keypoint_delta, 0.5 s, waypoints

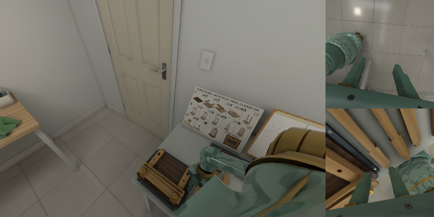R 140 677 183, -25 90 -36, 54 -18 -82, 36. L -515 396 -47, 1 100 -1, -71 1 70, 54. Base. Head -35 42. Camera 764, 0 67 74, 100 0 0

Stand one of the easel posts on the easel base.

R517528509472481474511500497 L500500500 B500500500 E500500
